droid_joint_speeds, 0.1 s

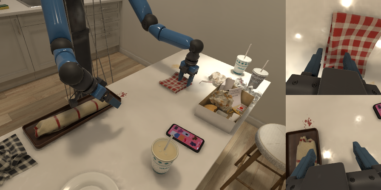R joints 22 26 82 41 -113 -98, 566 -266 1045, 7 62 -78, 100 -1 8, 94. L joints 1 39 52 0 -93 -95, 647 228 959, -4 0 -100, -100 7 4, 53. Torso joints 808. Base. Camera 1043 -637 1560, -49 61 -63, 73 68 9

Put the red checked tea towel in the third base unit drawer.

[0.00, 0.01, -0.02, 0.00, 0.01, -0.01, 0.00, 0.01, 0.11, -0.36, 0.04, 0.19, -0.04, 0.44, 0.000, 0.000, 0.000, 0.00]
